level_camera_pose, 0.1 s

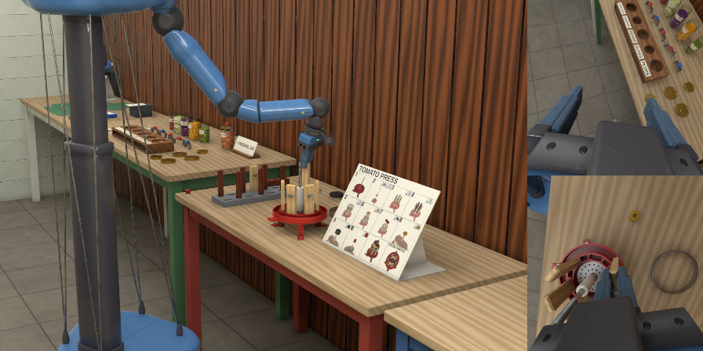R 149 686 2858, -22 96 17, 61 0 79, 11. L -719 477 3564, -4 74 67, 100 0 6, 94. Base. Camera 1673, 0 25 97, 100 0 0
R537671964478596517561500579011 L320619999496574567600500506094 B500500500

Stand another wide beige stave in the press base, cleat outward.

R539675958478596514553500585000
